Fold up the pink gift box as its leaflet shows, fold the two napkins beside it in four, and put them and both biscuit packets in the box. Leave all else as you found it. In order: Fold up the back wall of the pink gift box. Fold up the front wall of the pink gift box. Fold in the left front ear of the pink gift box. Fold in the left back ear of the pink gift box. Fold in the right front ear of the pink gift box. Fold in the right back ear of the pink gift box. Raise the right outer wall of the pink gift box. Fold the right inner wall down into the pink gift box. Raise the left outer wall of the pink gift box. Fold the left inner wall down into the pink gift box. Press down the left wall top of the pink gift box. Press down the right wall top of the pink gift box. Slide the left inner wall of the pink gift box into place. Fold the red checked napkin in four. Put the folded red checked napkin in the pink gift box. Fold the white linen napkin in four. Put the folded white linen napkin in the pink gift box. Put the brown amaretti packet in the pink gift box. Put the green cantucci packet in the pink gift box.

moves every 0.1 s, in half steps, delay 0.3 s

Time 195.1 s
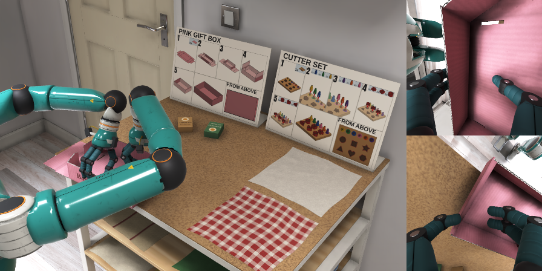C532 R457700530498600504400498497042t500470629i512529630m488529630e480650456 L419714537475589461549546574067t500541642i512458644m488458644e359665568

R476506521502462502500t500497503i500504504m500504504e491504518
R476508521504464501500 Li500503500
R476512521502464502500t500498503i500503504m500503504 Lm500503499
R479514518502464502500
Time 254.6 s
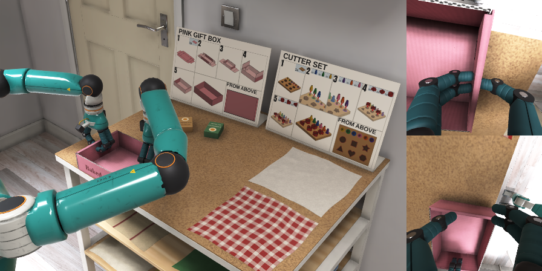C532 R467693524500600502459502409060t500461638i512538639m488538638e482649452 L414713574500600500416500555005t500514629i512492630m488491631e339655576

L518500527
L515500524
L512500520
L511500516
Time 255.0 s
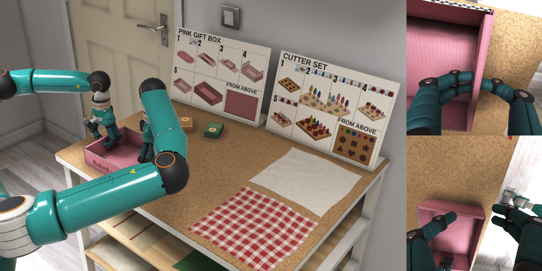C532 R467693524500600502459502409060t500461638i512538639m488538638e482649452 L418713581500600499416500555005t500514629i512492630m488491631e344656574

L511500514
L506502509
hold
hold
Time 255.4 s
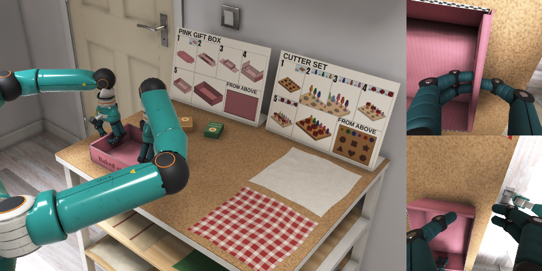C532 R467693524500600502459502409060t500461638i512538639m488538638e482649452 L421713585500600499416500555005t500514629i512492630m488491631e347657573

Lt500495497i500503498m500505497
L500500500t500498499i500501499m500502499
Lt500501500i500499500m500499500
Lt500502500i500498500m500498500
Lt500503500i500497500m500497500
Lt500504500i500496500m500496500
Lt500511501i500486500m500487500
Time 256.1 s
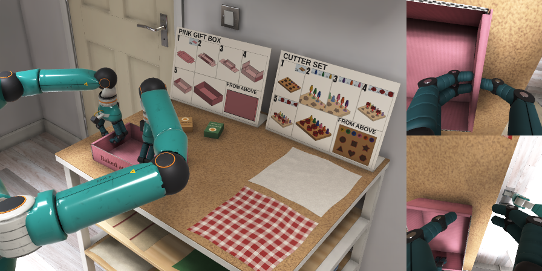C532 R467693524500600502459502409060t500461638i512538639m488538638e482649452 L422713586500600500416500554008t500515629i512491631m488490631e348657573

Lt500509501
Lt500506501
Lt500501500
Lt500500499
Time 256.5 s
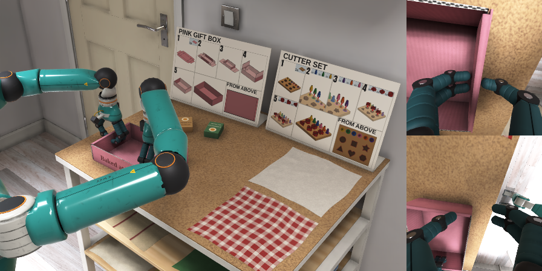C532 R467693524500600502459502409060t500461638i512538639m488538638e482649452 L422713586500600500416500554023t500522630i512483631m488482631e348657573

hold
L500498500t500501500i500499500m500499500
L500488500
L500474500t500502500i500497500m500498499
L500460502t500502500
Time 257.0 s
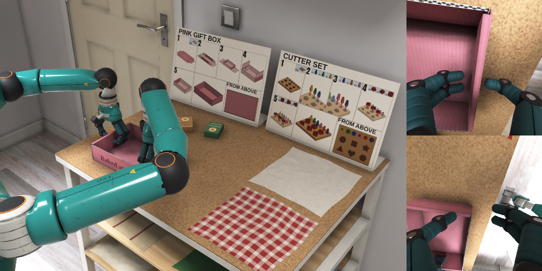C532 R467693524500600502459502409060t500461638i512538639m488538638e482649452 L422713586500600500416500554033t500525629i512476631m488476631e348657573

L500452500t500503500i500497500m500497500
L500446498t500503500i500497500m500497500
L497444495t500503500i500497500m500496500
L491448487t500503500i500497500m500496500
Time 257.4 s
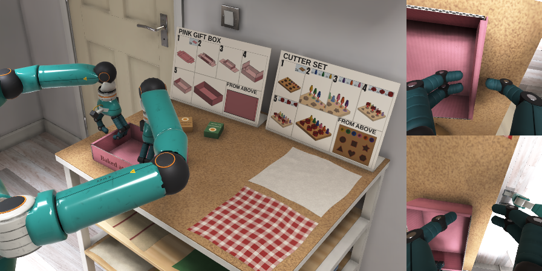C532 R467693524500600502459502409060t500461638i512538639m488538638e482649452 L422707586500600500416500554037t500527630i512473631m488474630e349654572

L488456480t500503500i500497500
L485466478t500503500m500498500
L488474482i500498500
L494486489m500499500
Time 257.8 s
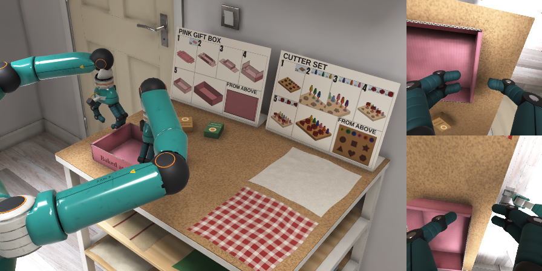C532 R467693524500600502459502409060t500461638i512538639m488538638e482649452 L421695584500600500416500554044t500531629i512470631m488470631e348649572

hold
hold
hold
Rt500498501i500502501m500502501
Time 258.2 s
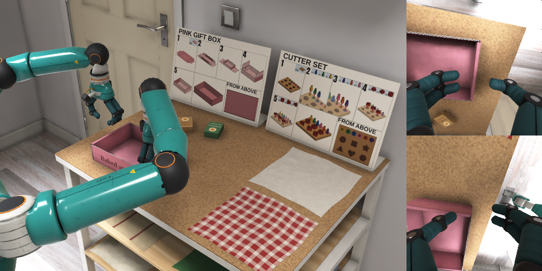C532 R467693524500600502459502409060t500461638i512538639m488538638e482649452 L419691581500600500416500554048t500533629i512468631m488468631e345646572

Rt500490506i500509506m500509506
Rt500477509i500518509m500518509
Rt500471506i500526507m500526507
Rt500476502i500523503m500523503
hold
Ri500509499m500509499
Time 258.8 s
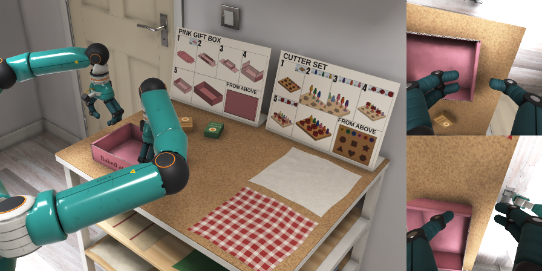C532 R467693524500600502459502409081t500450644i512548644m488547644e482649452 L419691581500600500416500554048t500533629i512468631m488468631e346646572

Rt500497499
Rt500499500
hold
Lt500501502i500498502m500498502
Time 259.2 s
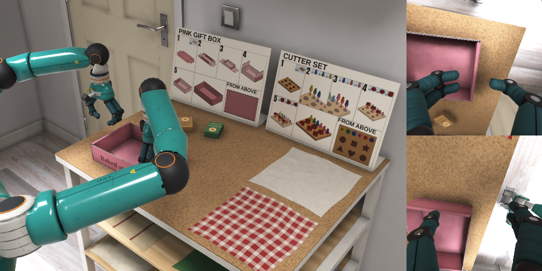C532 R467693524500600502459502409126t500426646i512571647m488571647e482649452 L419691581500600500416500554048t500533629i512468631m488468631e346646572

Lt500508510i500489510m500489510
Lt500525516i500474515m500474515
Lt500532514i500469513m500469514
Lt500529507i500475507m500474507
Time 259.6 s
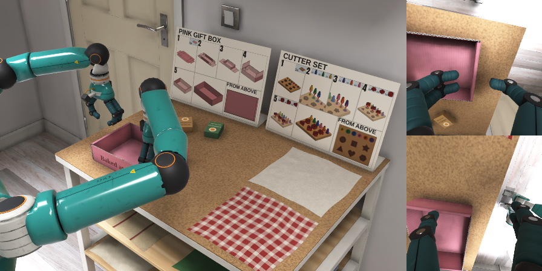C532 R467693524500600502459502409126t500425646i512574647m488574646e482649452 L419691581500600500416500554051t500534631i512467632m488467632e346646572

Lt500517501i500487502
Lt500510498i500491499m500491499
Li500495499
Lt500502499
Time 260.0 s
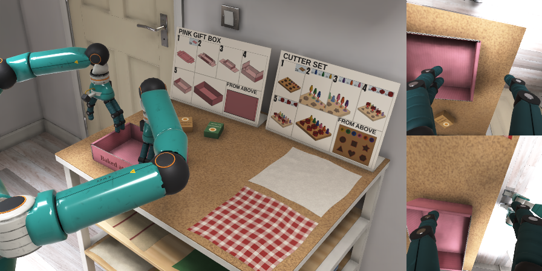C532 R467693524500600502459502409126t500425646i512574647m488574646e482649452 L419691581500600500416500554120t500569647i512432647m488432647e346646572

hold
B501497500
B503494500
B504491500
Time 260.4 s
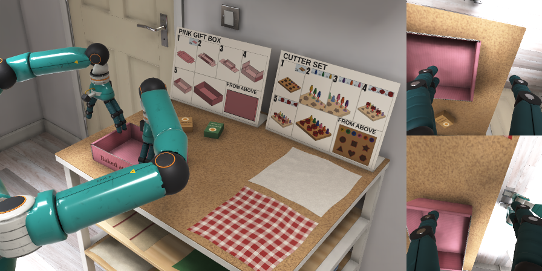C532 R467693524500600502459502409126t500425646i512574647m488574646e482649452 L419691581500600500416500554126t500575645i512426647m488426647e346646572

B505488500
B507485500
B508483500
B509480500
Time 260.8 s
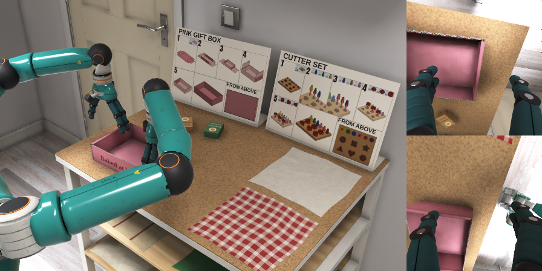C532 R470693524500600502459501409126t500425646i512574647m488574646e484649451 L422691580500600500416500554126t500575645i512426646m488426647e348646572

B510478500
B512475500
B513473500
B513471500
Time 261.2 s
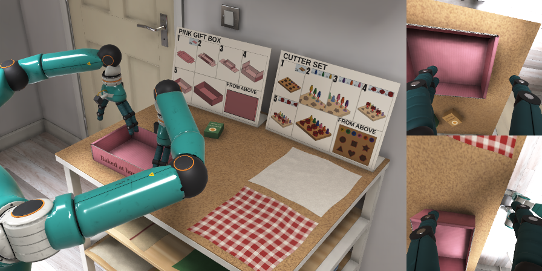C532 R478693521500600502459502409126t500425646i512574647m488574646e492649449 L430691578500600500416500554126t500575645i512426646m488426647e356646570

B514469500
B515467500
B516465500
B516464500
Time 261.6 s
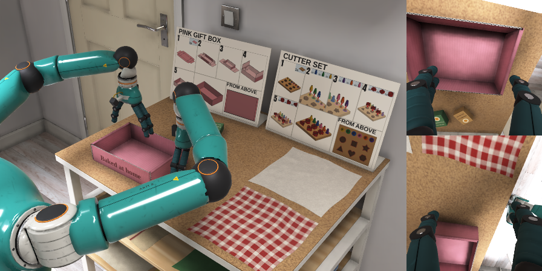C532 R491693518500600502459501409126t500425646i512574647m488574646e505649446 L443691575500600500416500554126t500575645i512426646m488426647e368646566

B517463500
B517462500
B518461500
B518460499
